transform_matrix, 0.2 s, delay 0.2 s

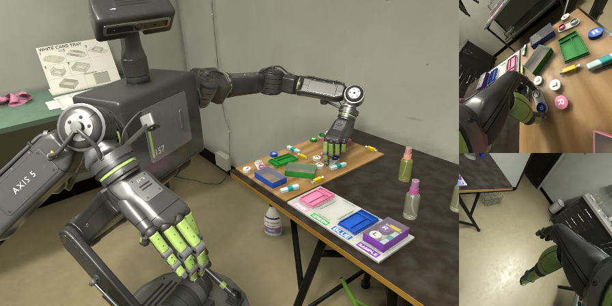R 380 -327 249, 0 0 -100, 100 0 0, 96, tips 15 -12 123, 21 106 124, 4 106 125, -13 107 122, -28 104 102. L 382 475 27, 0 0 -100, 19 98 0, 37, tips 15 -10 125, 15 -81 126, 6 -44 70, -10 -40 62, -21 -39 56. Base. Camera 709 -628 620, -51 74 -44, 84 53 -8
right matrix: 0.000 1.000 -0.002 0.380 1.000 0.000 0.001 -0.327 0.001 -0.002 -1.000 0.249; gripper: 0.096; thumb: 0.015 -0.012 0.123; index: 0.021 0.106 0.124; middle: 0.004 0.106 0.125; ring: -0.013 0.107 0.122; little: -0.028 0.104 0.102
left matrix: -0.982 0.191 0.004 0.382 0.191 0.982 -0.004 0.475 -0.005 -0.004 -1.000 0.027; gripper: 0.037; thumb: 0.015 -0.010 0.125; index: 0.015 -0.081 0.126; middle: 0.006 -0.044 0.070; ring: -0.010 -0.040 0.062; little: -0.021 -0.039 0.056
base: 0.000 0.000 0.000

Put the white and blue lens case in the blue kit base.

left matrix: -0.982 0.191 0.003 0.383 0.191 0.982 -0.005 0.476 -0.004 -0.004 -1.000 0.036; gripper: 0.022; thumb: 0.016 -0.016 0.125; index: 0.016 -0.075 0.126; middle: 0.006 -0.044 0.067; ring: -0.010 -0.040 0.060; little: -0.021 -0.041 0.054
